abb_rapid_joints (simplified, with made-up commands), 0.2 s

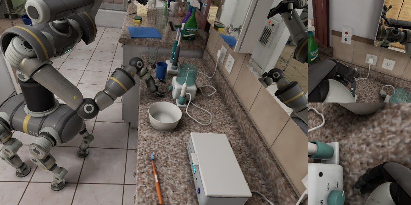R joints 87 3 -53 97 16 -89 173, 758 125 41, 64 70 -32, 20 -56 -81, 43, tips 12 12 104, 20 67 106, 5 67 105, -8 34 56, -18 33 50. L joints 51 116 44 131 98 -83 127, 542 243 415, 60 -44 -66, -57 -82 2, 81, tips 13 10 103, 18 -89 104, 3 -89 105, -11 -90 102, -24 -88 86. Torso joints 95. Camera 925 -796 626, -18 78 -59, 95 29 10
T_ROB_R: MoveAbsJ [86.7,2.5,-53.3,97.1,15.7,-89.4,172.7], v10, fine, tool0;
T_ROB_R: g_MoveTo 42.6;
T_ROB_R: Set_thumb [12.5,11.8,104.2];
T_ROB_R: Set_index [19.5,67.1,105.6];
T_ROB_R: Set_middle [5.1,66.8,105.3];
T_ROB_R: Set_ring [-8.2,33.6,55.9];
T_ROB_R: Set_little [-17.5,33.0,50.0];
T_ROB_L: MoveAbsJ [51.4,116.5,44.0,131.1,98.4,-82.7,127.1], v10, fine, tool0;
T_ROB_L: g_MoveTo 80.6;
T_ROB_L: Set_thumb [12.6,10.3,103.3];
T_ROB_L: Set_index [17.7,-89.0,104.3];
T_ROB_L: Set_middle [3.3,-89.5,105.3];
T_ROB_L: Set_ring [-10.6,-90.1,102.1];
T_ROB_L: Set_little [-23.6,-87.9,85.7];
Set_torso [95.5];

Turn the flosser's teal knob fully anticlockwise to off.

T_ROB_R: MoveAbsJ [87.6,1.6,-52.9,94.2,15.8,-88.1,171.7], v60, fine, tool0;
T_ROB_R: g_MoveTo 40.1;
T_ROB_R: Set_thumb [12.5,12.8,104.2];
T_ROB_R: Set_index [19.5,65.1,105.6];
T_ROB_R: Set_middle [5.1,66.1,104.8];
T_ROB_R: Set_ring [-8.3,33.9,55.6];
T_ROB_R: Set_little [-17.9,32.9,49.4];
